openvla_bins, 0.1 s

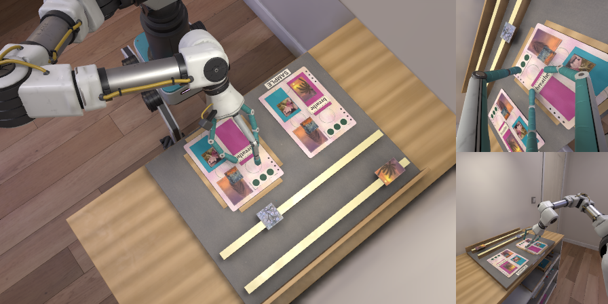R 51 6 992, 36 71 60, -48 -41 77, 60, tips 0 -36 200, 32 18 199, -32 18 199. Base. Camera 997, 0 -31 -95

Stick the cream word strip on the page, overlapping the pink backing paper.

128 128 128 128 128 128 46 128 130 128 127 127 128 130 127 128 128 128 128
